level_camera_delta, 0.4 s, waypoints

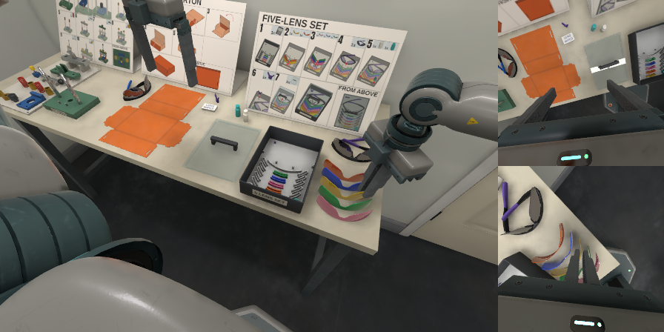R 284 477 318, 0 100 0, 24 0 -97, 9. L -194 305 551, 0 100 0, 85 0 -52, 128. Base. Camera 524, 0 77 64, 100 0 0

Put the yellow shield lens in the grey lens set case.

R499519500500500500501 L500500500500500500500 B500500500
